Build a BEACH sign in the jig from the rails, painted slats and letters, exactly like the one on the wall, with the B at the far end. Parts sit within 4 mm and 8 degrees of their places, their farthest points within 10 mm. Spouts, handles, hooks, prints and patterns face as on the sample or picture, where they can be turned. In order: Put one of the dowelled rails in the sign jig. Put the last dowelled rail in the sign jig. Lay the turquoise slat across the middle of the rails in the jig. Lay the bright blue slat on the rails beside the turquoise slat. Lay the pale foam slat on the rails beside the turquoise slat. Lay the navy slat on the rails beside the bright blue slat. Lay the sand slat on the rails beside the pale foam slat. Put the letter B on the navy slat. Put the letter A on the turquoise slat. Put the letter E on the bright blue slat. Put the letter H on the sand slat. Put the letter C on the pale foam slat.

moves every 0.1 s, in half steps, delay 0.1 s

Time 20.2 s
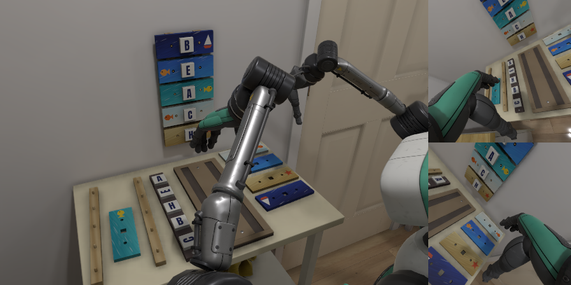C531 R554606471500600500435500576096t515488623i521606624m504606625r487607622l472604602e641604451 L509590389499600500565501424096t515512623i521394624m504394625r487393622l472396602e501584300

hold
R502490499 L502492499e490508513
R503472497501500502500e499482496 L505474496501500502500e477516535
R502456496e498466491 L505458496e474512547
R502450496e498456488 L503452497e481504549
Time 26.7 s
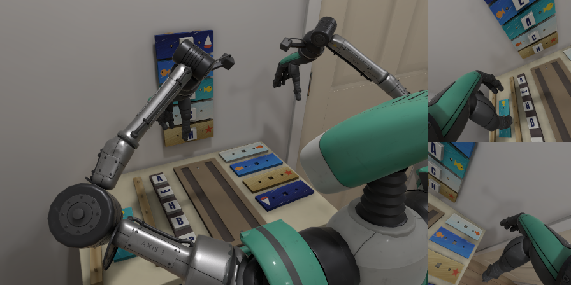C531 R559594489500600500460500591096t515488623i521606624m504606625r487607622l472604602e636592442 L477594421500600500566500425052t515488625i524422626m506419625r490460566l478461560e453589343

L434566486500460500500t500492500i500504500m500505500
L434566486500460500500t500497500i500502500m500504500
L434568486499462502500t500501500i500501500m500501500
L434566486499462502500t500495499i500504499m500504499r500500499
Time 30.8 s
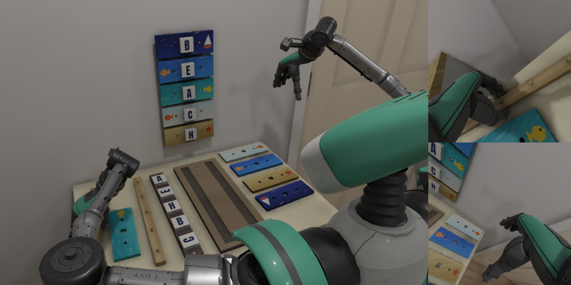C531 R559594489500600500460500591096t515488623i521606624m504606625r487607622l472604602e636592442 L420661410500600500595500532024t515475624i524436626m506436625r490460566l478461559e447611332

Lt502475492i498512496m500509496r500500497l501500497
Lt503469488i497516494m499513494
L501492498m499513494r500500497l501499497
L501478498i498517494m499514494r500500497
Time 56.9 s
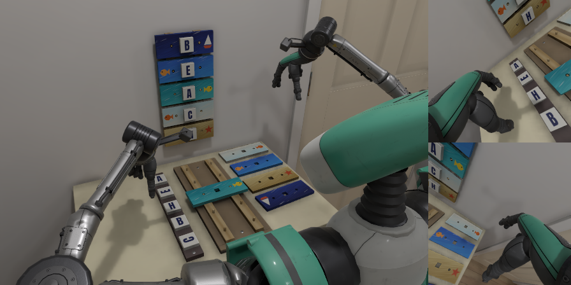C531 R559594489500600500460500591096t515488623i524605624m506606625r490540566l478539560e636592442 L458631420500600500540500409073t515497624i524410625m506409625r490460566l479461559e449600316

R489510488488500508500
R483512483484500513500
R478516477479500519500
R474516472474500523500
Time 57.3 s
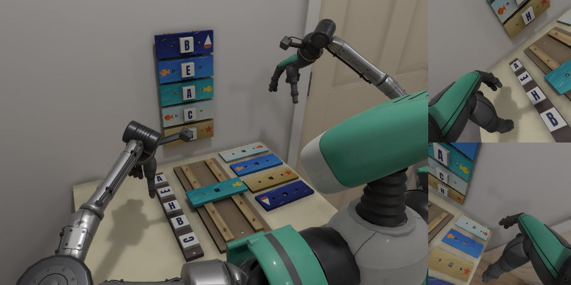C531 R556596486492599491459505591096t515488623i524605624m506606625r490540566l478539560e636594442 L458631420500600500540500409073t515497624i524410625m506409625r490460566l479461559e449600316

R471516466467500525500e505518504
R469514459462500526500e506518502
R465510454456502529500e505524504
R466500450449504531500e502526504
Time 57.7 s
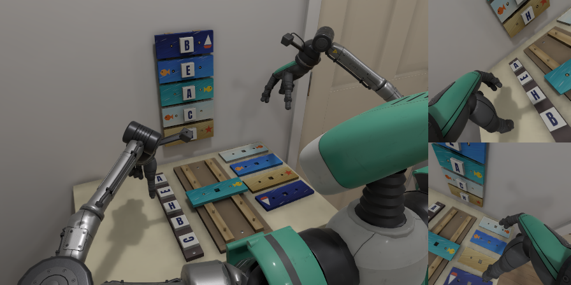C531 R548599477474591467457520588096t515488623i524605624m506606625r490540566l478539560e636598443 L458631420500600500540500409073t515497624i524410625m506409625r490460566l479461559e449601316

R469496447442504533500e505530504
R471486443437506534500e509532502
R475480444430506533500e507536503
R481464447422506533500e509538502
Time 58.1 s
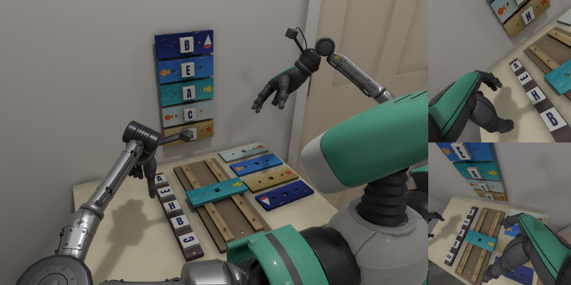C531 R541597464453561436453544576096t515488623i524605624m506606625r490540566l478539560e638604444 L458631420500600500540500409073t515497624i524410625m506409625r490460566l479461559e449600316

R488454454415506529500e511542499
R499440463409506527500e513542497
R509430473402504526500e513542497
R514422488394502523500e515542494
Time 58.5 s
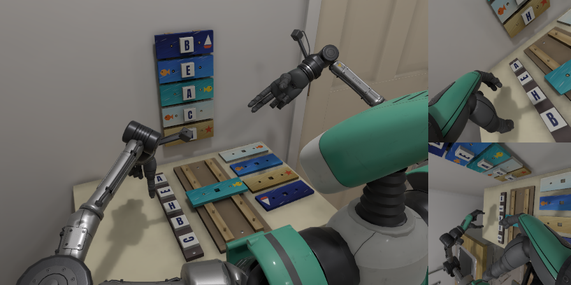C531 R538584454443501418443571541096t515488623i524605624m506606625r490540566l478539560e640612444 L458631420500600500540500409073t515497624i524410625m506409625r490460566l479461559e449601316

R521416506387500519500e512542494
R523410529378498517500e512542492
R518410551366496513500e512540492
R509418569362496509500e509532492
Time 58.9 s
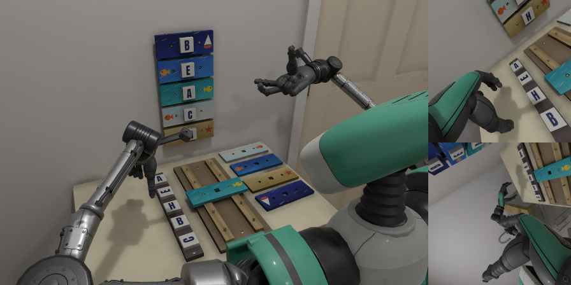C531 R542563458447433448432570478096t515488623i524605624m506606625r490540566l478539560e642620443 L458631420500600500540500409073t515497624i524410625m506409625r490460566l479461559e449601316

R494438577367496503500e507524495
R483458579376496501500e503512497
R475480575385496500500
R474494571392498500500
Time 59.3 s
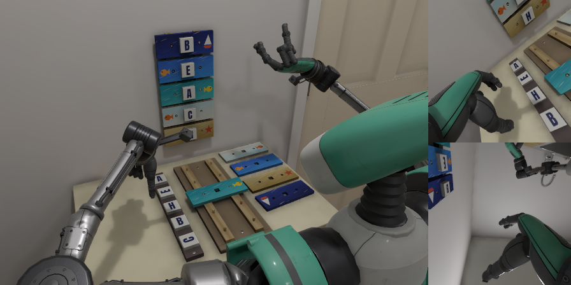C531 R541550477449417523433521429096t515488623i524605624m506606625r490540566l478539560e644625442 L458631420500600500540500409073t515497624i524410625m506409625r490460566l479461559e449601316

R475510567396498498500
R477526561398500500500
R479542555399502501500
R481558543402502501500
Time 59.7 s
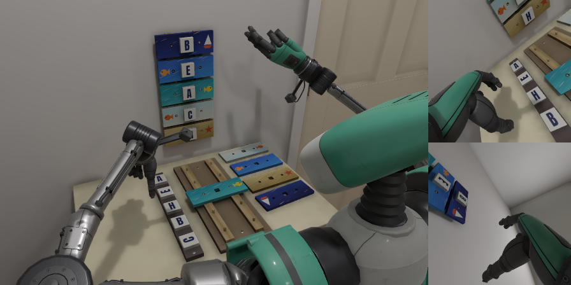C531 R536554493449455574433466434096t515488623i524605624m506606625r490540566l478539560e643624442 L458631420500600500540500409073t515497624i524410625m506409625r490460566l479461559e449601316

R484568533405502500500e496494502
R485578522405506500500e496494502
R491586511408508500500e496494502
R494592498413512499500e499496502
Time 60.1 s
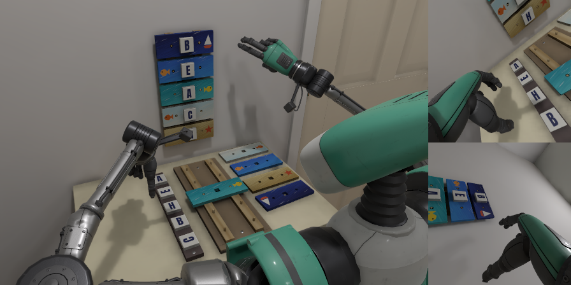C531 R533572500452513587433431473096t515488623i524605624m506606625r490540566l478539560e642623442 L458631420500600500540500409073t515497624i524410625m506409625r490460566l479461559e449600316

R500592487417514498500e497492503
R506592479421516496500e496492502
R513590472425520494500e496494502
R517584463432522492500e496492502
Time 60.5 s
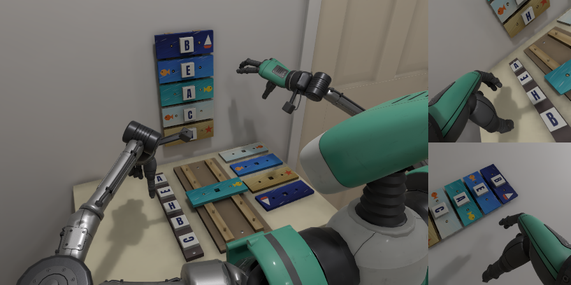C531 R534593497460561568433430524096t515488623i524605624m506606625r490540566l478539560e642622443 L458631420500600500540500409073t515497624i524410625m506409625r490460566l479461559e449601316

R521580458436522490500e496494502
R525572456443524488500e496494502
R529566454449524487500e496494502
R532560454454524486500e496496502
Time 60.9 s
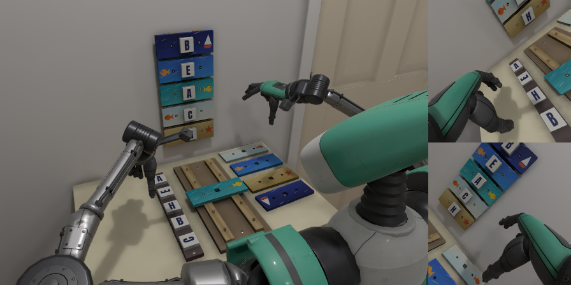C531 R539611487474588540436453562096t515488623i524605624m506606625r490540566l478539560e641621443 L458631420500600500540500409073t515497624i524410625m506409625r490460566l479461559e449600316

R532550457460524486500e496496502
R531544458466522485500e496494502
R531536461471520485500
R530530465476518486500
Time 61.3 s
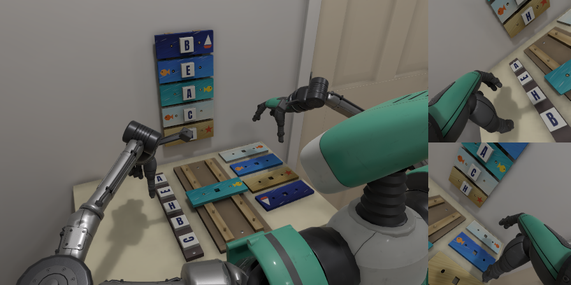C531 R546623477488598517446479581096t515488623i524605624m506606625r490540566l478539560e641621443 L458631420500600500540500409073t515497624i524410625m506409625r490460566l479461559e449600316

R527522470479516488500
R523518475483514489500
R519514479488510490500
R515510484491508492500
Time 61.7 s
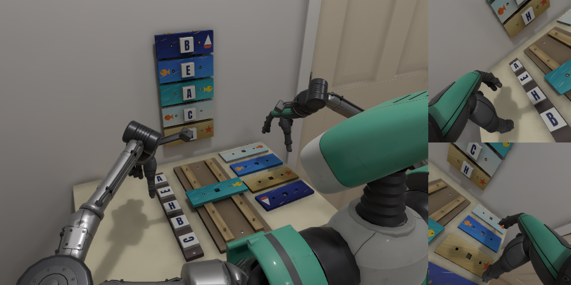C531 R552627470497600504454495589096t515488623i524605624m506606625r490540566l478539560e640620443 L458631420500600500540500409073t515497624i524410625m506409625r490460566l479461559e449600316

R509506489494506495500
R504502495
hold
hold
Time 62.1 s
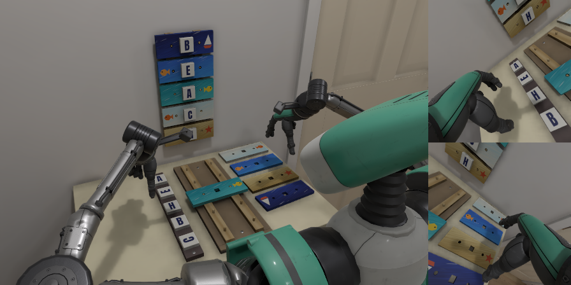C531 R554629468500600500457500590096t515488623i524605624m506606625r490540566l478539560e640620443 L458631420500600500540500409073t515497624i524410625m506409625r490460566l479461559e449600316

R495506506t500502500i500496501m500498500
R490516515t500507501i500490501m500493500
R479532529t500512501i500486501m500488500
R471546543t500513501m500488500
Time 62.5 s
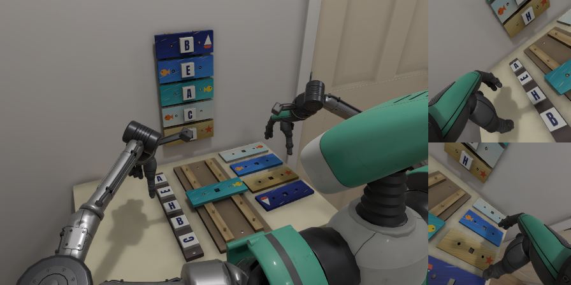C531 R552631471500600500457500590092t515493624i524597626m506601625r490540566l478539560e639621444 L458631420500600500540500409073t515497624i524410625m506409625r490460566l479461559e449600316

R463556552t500505500i500496500m500495500
R459564557t500504500i500499500m500495500
R460568555t500507500i500496500m500496500r500500499l501500499
R465566549t500502500i500499500m500498500r499500500l501500500
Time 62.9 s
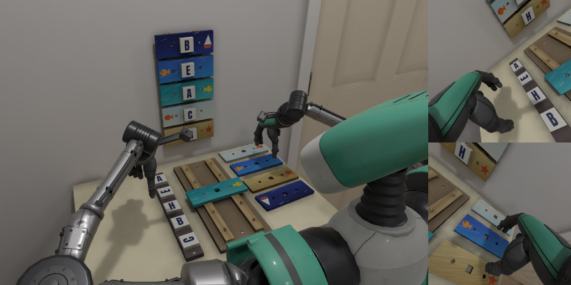C531 R545643482501600500457500590073t515503624i524591626m506592625r490540566l478539560e634625444 L458631420500600500540500409073t515497624i524410625m506409625r490460566l479461559e449600316

R475548534m500499500r499500500e482510501
R485528522r500500501
R494510511
hold
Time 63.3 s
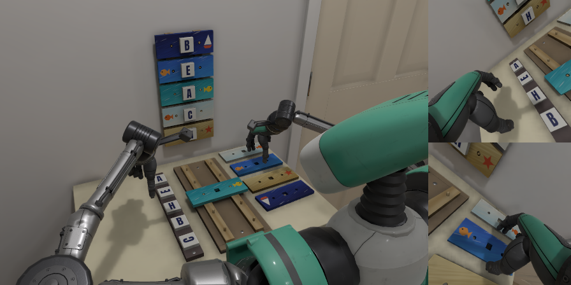C531 R540652489501600500457500590071t515504624i524590626m506590625r490540566l479539560e629628444 L458631420500600500540500409073t515497624i524410625m506409625r490460566l479461559e449600316

R500500500500500500500
hold
hold
R500518500502500501500
R499534502
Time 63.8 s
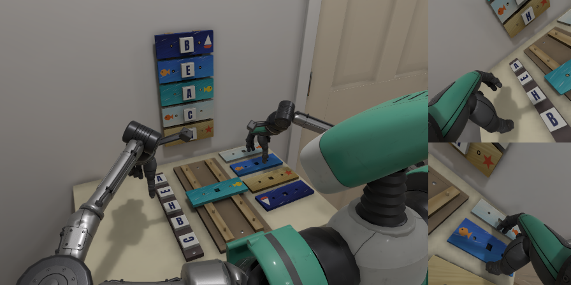C531 R540653489500600500457500590071t515504624i524590626m506590625r490540567l479539560e629628444 L458631420500600500540500409073t515497624i524410625m506409625r490460566l479461559e449600316

R500536500503500500500
R500524500
R500520500
R500520500
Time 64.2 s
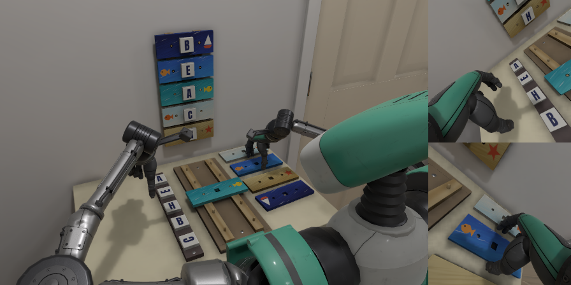C531 R540660489500600502457499590071t515504624i524590626m506590625r490540567l479539560e630631443 L458631420500600500540500409073t515497624i524410625m506409625r490460566l479461559e449600316

R500516500
R502510501
hold
R501506498m500501500
hold
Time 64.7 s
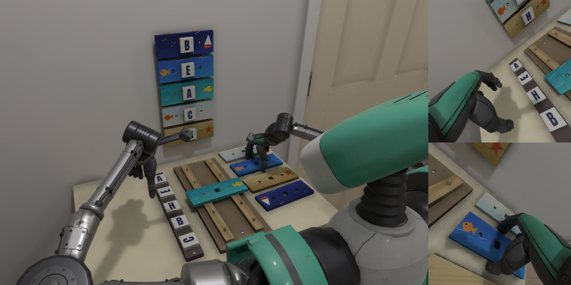C531 R540662489500600502457498590071t515504624i524590626m506590625r490540567l479539560e630632443 L458631420500600500540500409073t515497624i524410625m506409625r490460566l479461559e449600316

hold
R500502500t500505500i500496500m500495500
R500500500
R500502500t500506500i500496500
R501504498t500505500i500496500m500495500
R501506498t500501500i500496500m500495500
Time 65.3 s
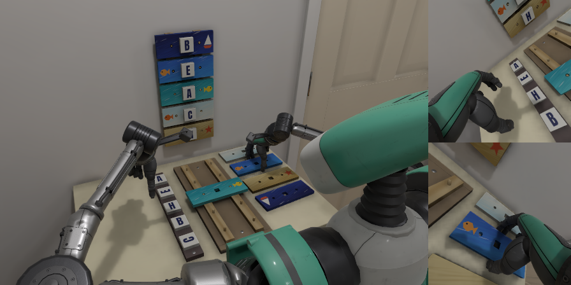C531 R540662489500600502457499590064t515507624i524586626m506586625r490540567l479539560e630632443 L458631420500600500540500409073t515497624i524410625m506409625r490460566l479461559e449601316

Rt500501500i500501500m501500500
Rt500510500i499497500m500497500r500500498l500500499
Rt501518499i499493500m500493499r500500497l500500497
R500504500t501524497i499490499m500490498r500500497l501500497
R500494500m500490498r500500497
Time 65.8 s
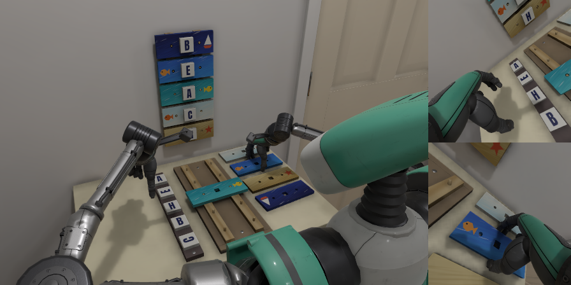C531 R540662489500600502457499590061t515509624i524585626m506584625r490540564l479539558e630632443 L458631419500600500540500409073t515497624i524410625m506409625r490460566l479461559e449600316

R499482502t501524497i499488499m500488498r500500497l501501497
R497458500r500500497
R495442496r500500497l500500498
R481444485498500499500r500500497l500500498
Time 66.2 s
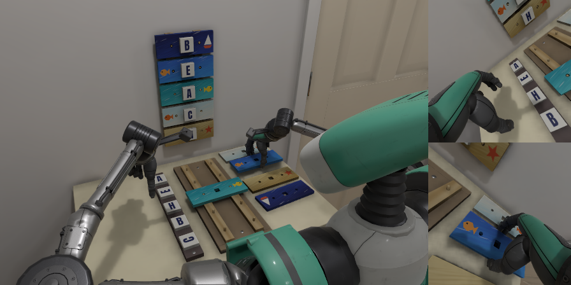C531 R539657489500600502457499590060t515510624i524584625m506584625r490540561l479540554e630631443 L458631420500600500540500409073t515497624i524410625m506409625r490460566l479461559e449601316

R462462474e460478509
R438480463496500499500e444482506
R422494453494500498500r500501498l500501499
R415498447493500497500
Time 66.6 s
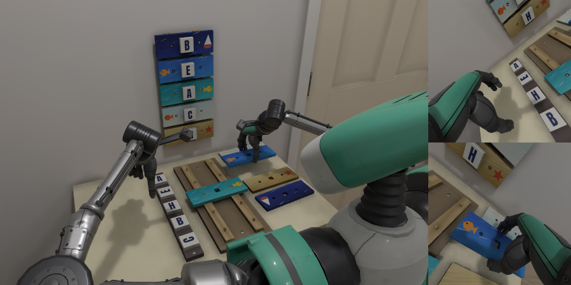C531 R530650483501600499457501590060t515510624i524584625m506584625r490540558l479540553e622627445 L458631420500600500540500409073t515497624i524410625m506409625r490460566l479461559e449601316

R411500444493500497500
R411498444494500498500r499501499l500501499
R414500444495502496500
R419504448495502496500e422484476
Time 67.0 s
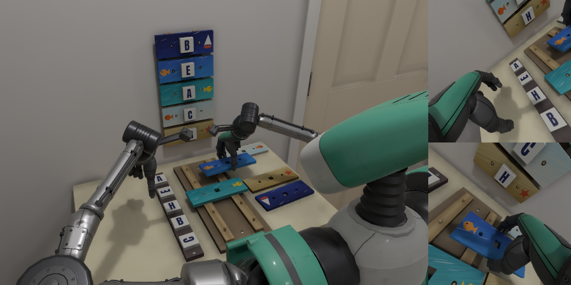C531 R511650471504600494457507590060t515510624i524584625m506584625r490541557l478541551e603625443 L458631420500600500540500409073t515497624i524410625m506409625r490460566l479461559e449601316

R430510454494500498500m499488498r500502499e432486476
R449508467
R469504481
R486498492
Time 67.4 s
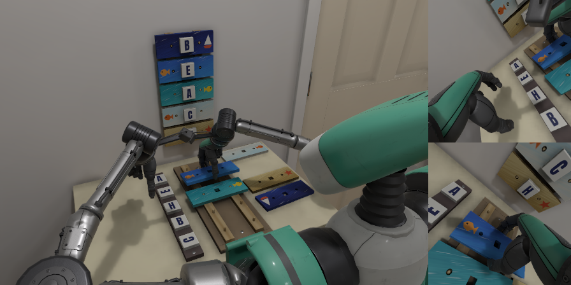C531 R498652462505599491458511590060t515510624i523584625m506584625r490543556l478542551e589623438 L458631420500600500540500409073t515497624i524410625m506409625r490460566l479461559e449601316

hold
hold
hold
R500504500
R498508499
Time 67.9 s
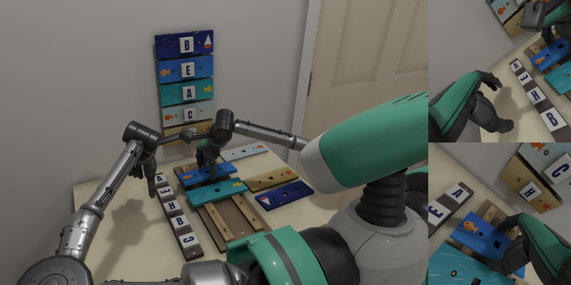C531 R497651462505599491458510590060t515510624i523584625m506584625r490543556l478542551e587622437 L458631420500600500540500409073t515497624i524410625m506409625r490460566l479461559e449601316

R498510499
R500510500501498498500
R501508498
R501506498500500500500
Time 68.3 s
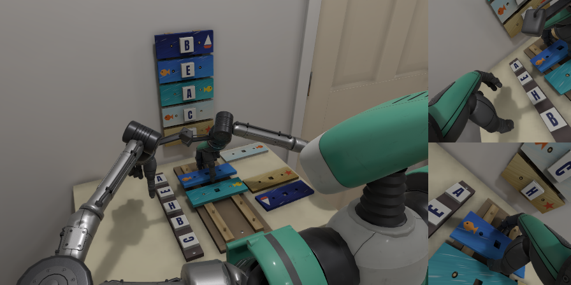C531 R496653462506599491458510590060t515510624i523584625m506584625r490543556l478542551e587623437 L458631420500600500540500409073t515497624i524410625m506409625r490460566l479461559e449601316

hold
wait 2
R500500500t501512499i500494500m500494499
R500502500t500501500i500500501m500499500
Rt500499500i500501500m500501500
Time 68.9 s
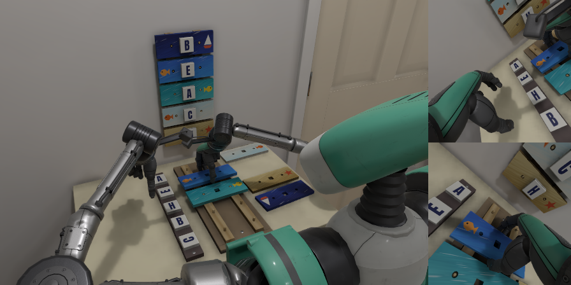C531 R496654462506599491458510590060t515509624i523584625m506584625r490543556l478542551e587624437 L458631420500600500540500409073t515497624i524410625m506409625r490460566l479461559e449601316

Rt500499500i500501500m500502500
Rt500498500i500502500m500502500
Rt500497500i500503500m500503500
Rt500495500i500503500
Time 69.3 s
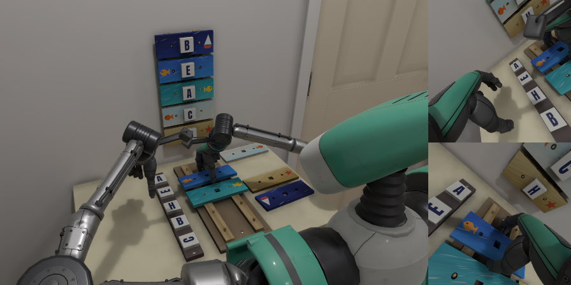C531 R496655462506599491458510590064t515508624i524587626m506587625r490543556l478542551e587624437 L458631420500600500540500409073t515497624i524410625m506409625r490460566l479461559e449601316

R500492500503500503500t500494500i500501500
R500476500509500505500
R501470498512500507500t500501500i500496500m501494500r500497510l501498509
R504478498512500507500t500501500i500490499m501488500
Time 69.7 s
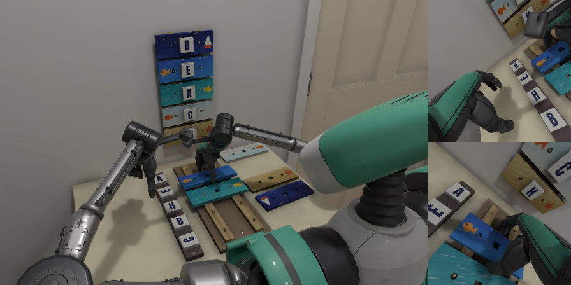C531 R496653462504600494457507590071t515503624i524589626m506589625r490543556l478542551e588623437 L458631420500600500540500409073t515497624i524410625m506409625r490460566l479461559e449601316

R503492500508500506500i500490499m500488500
R502500501i500490500m500495500l500500502
R500506500i500495500m500496500r500500501
R500512500t500502500i500501500m500499500
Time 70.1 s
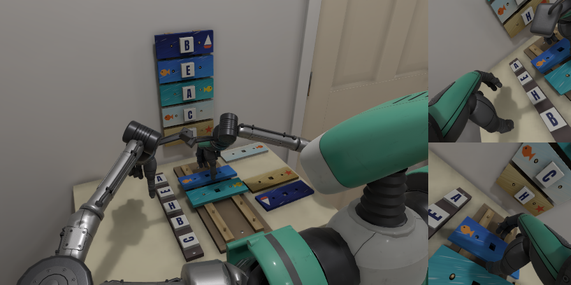C531 R496650462500600500457500590058t515504624i524578625m506577625r490540566l479539560e590624438 L458631420500600500540500409073t515497624i524410625m506409625r490460566l479461559e449601316

R500518500t500509500i500499500m500497499r500500499l500500499
R500522500t500503500i500498500m500499500r500501500l501500500
R500524500t500502500r500500501
R503526500t500508500i500498500m500498500r500500499l500500499
